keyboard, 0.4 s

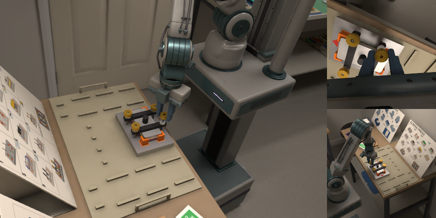R 94 648 709, 0 100 0, 83 0 -56, 25. Base. Camera 746, 9 66 75, 99 -14 0

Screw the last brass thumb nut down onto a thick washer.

> f8 w1 x6
